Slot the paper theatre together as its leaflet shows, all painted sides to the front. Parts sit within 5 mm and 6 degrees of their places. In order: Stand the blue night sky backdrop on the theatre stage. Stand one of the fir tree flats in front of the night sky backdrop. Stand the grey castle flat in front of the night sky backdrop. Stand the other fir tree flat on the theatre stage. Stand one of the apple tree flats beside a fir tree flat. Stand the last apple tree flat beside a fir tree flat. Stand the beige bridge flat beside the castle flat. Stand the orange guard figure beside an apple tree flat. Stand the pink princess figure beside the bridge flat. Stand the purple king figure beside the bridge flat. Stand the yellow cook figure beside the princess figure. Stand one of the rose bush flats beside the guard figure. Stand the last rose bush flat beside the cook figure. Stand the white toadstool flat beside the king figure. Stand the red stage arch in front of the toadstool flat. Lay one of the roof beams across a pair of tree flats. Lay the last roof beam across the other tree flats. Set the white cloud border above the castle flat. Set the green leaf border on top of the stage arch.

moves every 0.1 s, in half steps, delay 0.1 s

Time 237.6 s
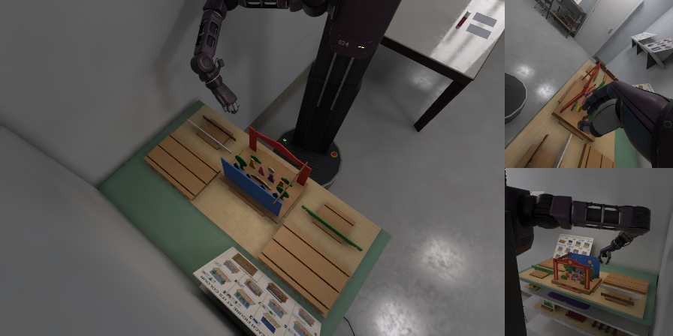C565 R474713413505600497576494436017t512524604i520554605m506554606r491534555l482533550e472645485

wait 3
R504500495
R507502489499498503500
R510502476500498504500
R514504464498496505500
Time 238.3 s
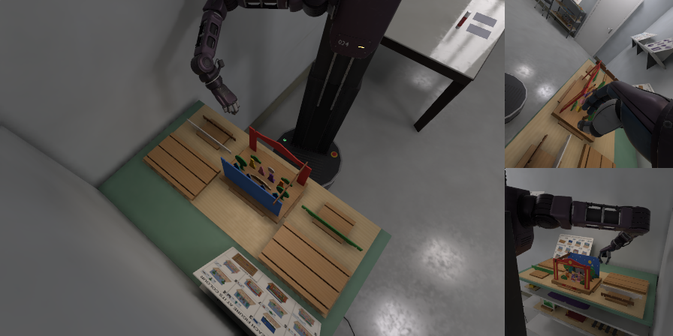C565 R475713411504600496577495436017t512524604i520554605m506554606r491534555l482533550e472646483

R518508451497496506500e498528469
R526510440496496509500e500538463
R530512430493498508500e502548460
R535512423491502508500e507554459
